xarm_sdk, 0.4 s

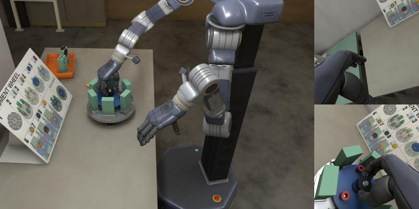R 456 -20 129, -1 1 -100, 92 39 -1, 30, tips 15 24 124, 24 69 125, 6 69 125, -10 42 56, -22 41 51. L 341 420 274, 0 0 -100, -100 0 0, 96, tips 15 12 123, 21 -106 124, 4 -106 125, -13 -107 122, -28 -104 102. Base. Camera 527 1099 987, -19 -74 -64, -98 22 4
right.set_servo_cartesian([456.0, -19.9, 128.6, -179.6, -1.0, 113.2])
right.set_gripper_position(263)
right.move_thumb(14.9, 24.0, 124.1)
right.move_index(24.2, 68.6, 125.5)
right.move_middle(6.5, 68.8, 125.1)
right.move_ring(-10.0, 41.9, 56.1)
right.move_little(-21.8, 41.4, 51.0)
left.set_servo_cartesian([341.0, 419.5, 274.4, -179.9, -0.1, -90.0])
left.set_gripper_position(850)
left.move_thumb(15.0, 12.0, 123.1)
left.move_index(21.1, -105.7, 124.2)
left.move_middle(4.0, -106.2, 125.3)
left.move_ring(-12.6, -106.9, 121.5)
left.move_little(-28.2, -104.4, 102.2)
base.move(0.0, 0.0, 0.0)

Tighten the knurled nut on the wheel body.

right.set_servo_cartesian([456.0, -20.4, 129.0, -179.8, 0.0, 64.9])
right.set_gripper_position(131)
right.move_thumb(17.6, 45.4, 118.2)
right.move_index(22.4, 58.0, 122.6)
right.move_middle(5.8, 58.1, 121.4)
right.move_ring(-10.6, 42.4, 55.6)
right.move_little(-21.1, 40.5, 51.6)
left.set_servo_cartesian([340.6, 419.9, 274.2, -179.9, -0.1, -90.0])
